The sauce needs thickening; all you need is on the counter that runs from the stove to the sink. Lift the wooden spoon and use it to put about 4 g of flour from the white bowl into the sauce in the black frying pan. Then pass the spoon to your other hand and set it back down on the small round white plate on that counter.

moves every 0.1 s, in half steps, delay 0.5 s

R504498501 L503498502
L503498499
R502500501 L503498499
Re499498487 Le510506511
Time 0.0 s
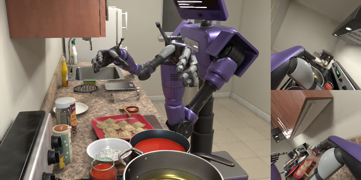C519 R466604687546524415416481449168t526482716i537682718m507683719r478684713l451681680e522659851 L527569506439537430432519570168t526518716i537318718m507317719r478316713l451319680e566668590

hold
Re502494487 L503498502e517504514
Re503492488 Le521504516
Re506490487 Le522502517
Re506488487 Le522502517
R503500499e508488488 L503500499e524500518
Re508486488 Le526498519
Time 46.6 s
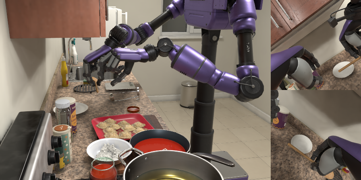C519 R440627656497600499403497476005t526564717i542596719m511595719r483575598l461573589e512569784 L468602594446584494582555516042t526452718i541384720m511384719r483430616l463432604e646607572

R467518438487478513500e486450460
R466514435487478513500e500460450
R469510434487478513500e515478441
R472506436487480513500e528494435
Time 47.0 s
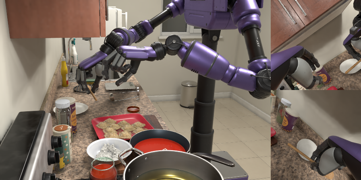C519 R433635642494600497408493461005t526564717i542596719m511595719r483575598l461573589e510563776 L476596576445584495582555516042t526452718i541384720m511384719r483430616l463432604e657595557

R477508447487482513500e533502431
R484506463488488511500 L503498502
R488500478491494511500
R498496492492498509500
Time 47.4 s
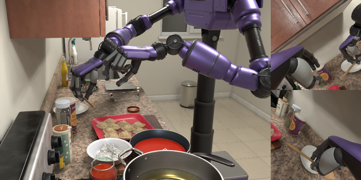C519 R425641627489599492417486446005t526564717i542596719m511595719r483575598l461573589e507551767 L476596574446584493582554517042t526452718i541384720m511384719r483430616l463432604e659594555

hold
R505496503
hold
hold
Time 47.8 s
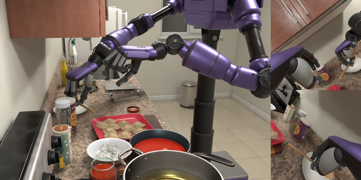C519 R420643615487598487425481436005t526564717i542596719m511595719r483575598l461573589e511548755 L476596574446584493582554517042t526452718i541384720m511384719r483430616l463432604e658594555

hold
L503498499
hold
hold
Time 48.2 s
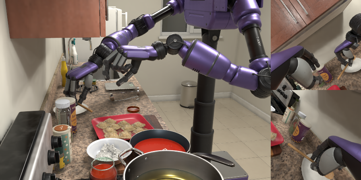C519 R419643614483597484426477437005t526564717i542596719m511595719r483575598l461573589e511549755 L476596574446584493582554517042t526452718i541384720m511384719r483430616l463432604e658594555

hold
R509504504
R508512505
R508524505
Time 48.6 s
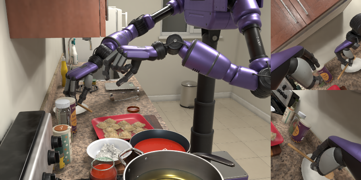C519 R419643614483597484426477437005t526564717i542596719m511595719r483575598l461573589e511549756 L476596574446584493582554517042t526452718i541384720m511384719r483430616l463432604e658594555

R507528507
R508522505
R508514505499502502500
R509508504
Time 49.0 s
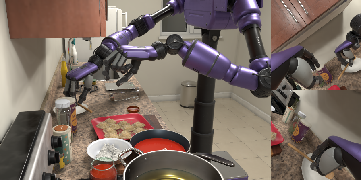C519 R419644614483597484426477437005t526564717i542596719m511595719r483575598l461573589e512549756 L476596574446584493582554517042t526452718i541384720m511384719r483430616l463432604e658594555

R509506504
hold
hold
R510496507
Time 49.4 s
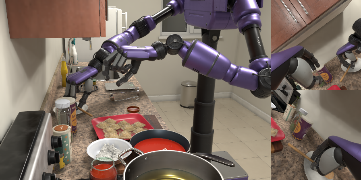C519 R419650615484597484426477437005t526564717i542596719m511595719r483575598l461573589e514552753 L476596574446584493582554517042t526452718i541384720m511384719r483430616l463432604e658594555

hold
Rt502517495i498492497m500492496
Rt500506498i499497499m500497499
Rt500499500i500501500m500501500
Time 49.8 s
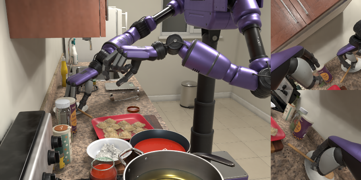C519 R419651615483597484426477437005t526564717i542596719m511595719r483575598l461573589e515553752 L476596574446584493582554517042t526452718i541384720m511384719r483430616l463432604e658594555

Rt500498500i500502500m499502500
Rt500497500i500503500m500503500
Rt500496500i500504500m500504500
Rt500490500i500510500m500511500r500500505l501496504
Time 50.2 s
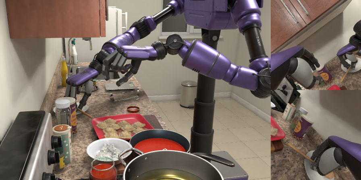C519 R419651615483597484426476437006t526564717i542596719m511595719r483575598l461573589e515553753 L476596574446584493582554517042t526452718i541384720m511384719r483430616l463432604e658594555

Rt500490500i500509500r500498506l502495506
Rt500490501r500496512l500499507
Rt500493501r499499507l501499506
Rt500494501r499501506
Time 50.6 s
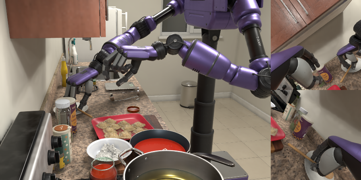C519 R419651615483597484426476437011t526561717i542599719m511599719r483575598l461573589e515553753 L476596574446584493582554517042t526452718i541384720m511384719r483430616l463432604e658594555

Rr500500504l501500503
Rl501500503
Rt500496501r500499503l501500503
Rr500499502l500500503
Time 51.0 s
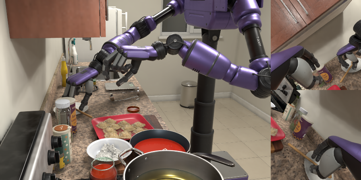C519 R419651615483597483426476437029t526553717i542608719m511609719r483571608l462569596e515553753 L476596574446584493582554517042t526452718i541384720m511384719r483430616l463432604e658594555

Rt500497502r500499502l500500503
hold
R510494507l501500501
R512486508t500497501
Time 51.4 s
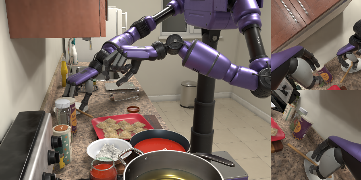C519 R419651615483597484426477437031t526551717i542609719m511609719r483572613l463568601e515553753 L476596574446584493582554517042t526452718i541384720m511384719r483430616l463432604e658594555

R513472509t500499500
R517458511t500505499
R523452520500498500500e481484521
R532456531t500504499e476488537
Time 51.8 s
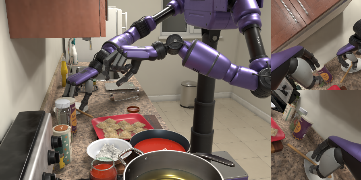C519 R419651615483597484426477437031t526552718i542609719m511609719r483571615l462568604e515552753 L476596574446584493582554517042t526452718i541384720m511384719r483430616l463432604e658594555

R546466547502498497500e477498554
R557474559t500501500e479502565
R566478567e481502573
R571480573e482500572
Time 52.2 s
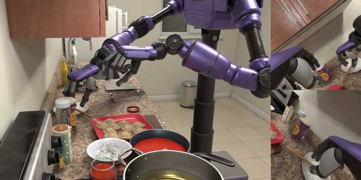C519 R420644616481597483425475438031t526552718i542609719m511609719r483571615l463568604e512553758 L476596574446584493582554517042t526452718i541384720m511384719r483430616l463432604e658594555

R574480577e484496571
R572480576e487492568
R572478576e487488563
R573480574e488486562
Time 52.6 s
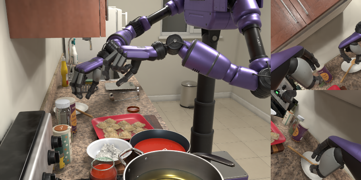C519 R429635627479596481426472439028t526554718i542609719m511609719r483571615l463568604e505554777 L476596574446584493582554517042t526452718i541384720m511384719r483430616l463432604e658594555

R570478572e492484557
R565480569e493482551
R551484553e492482533
R535492535e492482516
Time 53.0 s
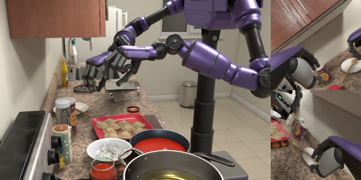C519 R444629643479596480426471439028t526555718i542609719m511609719r483571615l463568604e503558799 L476596574446584493582554517042t526452718i541384720m511384719r483430616l463432604e658594555

R518498517e489482498
hold
hold
hold
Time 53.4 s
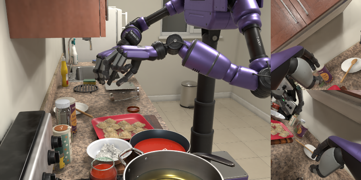C519 R458624659480596480426472439028t526555718i542609719m511609719r483571615l463568604e503558816 L476596574446584493582554517042t526452718i541384720m511384719r483430616l463432604e658594555

hold
R504498501
hold
hold
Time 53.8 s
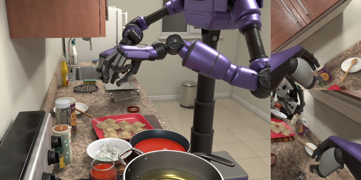C519 R461623662482597482426475438028t526555718i542609719m511609719r483571615l463568604e502557821 L476596574446584493582554517042t526452718i541384720m511384719r483430616l463432604e658594555

hold
hold
hold
hold
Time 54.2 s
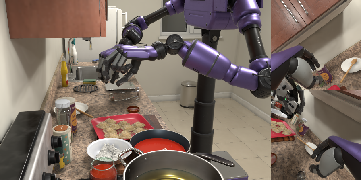C519 R461623662483597483426476437028t526555718i542609719m511609719r483571615l463568604e502556820 L476596574446584493582554517042t526452718i541384720m511384719r483430616l463432604e658594555

hold
hold
hold
hold
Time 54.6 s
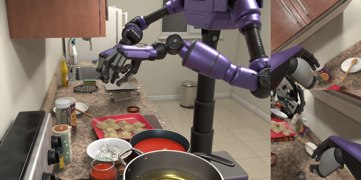C519 R461623662483597483426476437028t526555718i542609719m511609719r483571615l463568604e502556820 L476596574446584493582554517042t526452718i541384720m511384719r483430616l463432604e658594555

hold
hold
hold
hold
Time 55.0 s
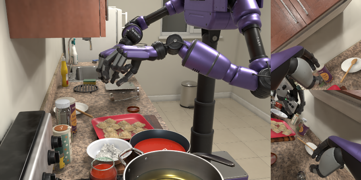C519 R461623662483597483426476437028t526555718i542609719m511609719r483571615l463568604e502556820 L476596574446584493582554517042t526452718i541384720m511384719r483430616l463432604e658594555

done
